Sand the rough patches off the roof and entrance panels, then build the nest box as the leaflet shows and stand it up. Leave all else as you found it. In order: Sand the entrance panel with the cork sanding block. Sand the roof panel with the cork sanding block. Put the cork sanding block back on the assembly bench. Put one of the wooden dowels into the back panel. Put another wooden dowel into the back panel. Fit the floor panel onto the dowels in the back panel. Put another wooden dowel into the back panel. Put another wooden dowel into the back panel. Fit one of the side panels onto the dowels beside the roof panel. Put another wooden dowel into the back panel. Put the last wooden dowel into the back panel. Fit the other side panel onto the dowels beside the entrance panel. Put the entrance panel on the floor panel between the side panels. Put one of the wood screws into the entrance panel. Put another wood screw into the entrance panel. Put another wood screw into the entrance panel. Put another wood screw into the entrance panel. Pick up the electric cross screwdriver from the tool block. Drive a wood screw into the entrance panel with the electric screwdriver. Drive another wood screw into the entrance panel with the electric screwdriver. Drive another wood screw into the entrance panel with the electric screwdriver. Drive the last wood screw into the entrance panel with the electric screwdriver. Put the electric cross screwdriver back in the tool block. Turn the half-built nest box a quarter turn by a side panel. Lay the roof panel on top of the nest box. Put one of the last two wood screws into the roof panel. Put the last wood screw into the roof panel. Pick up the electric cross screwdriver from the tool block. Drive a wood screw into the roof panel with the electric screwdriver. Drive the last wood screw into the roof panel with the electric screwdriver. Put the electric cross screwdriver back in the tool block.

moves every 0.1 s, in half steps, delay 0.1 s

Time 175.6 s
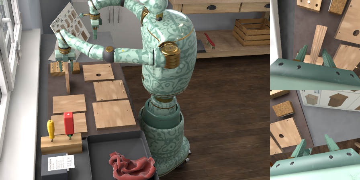C536 R453754743500600500481500598064e497708800 L420769652500600500598500521050e486717623

L502560500
L502542500
L500528500
L500512500
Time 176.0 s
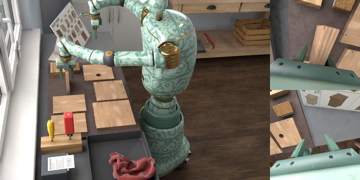C536 R453754743500600500481500598064e497708800 L420778652500600500598500521050e487721624

L500510498500500500460
L500510498500500498460
L500510498500500498460
L500510500500500500481
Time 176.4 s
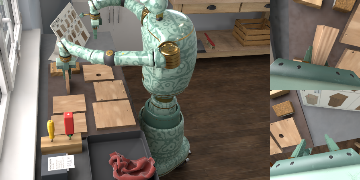C536 R453754743500600500481500598064e497708800 L420778652500600500598500521017e487721625

hold
hold
hold
hold
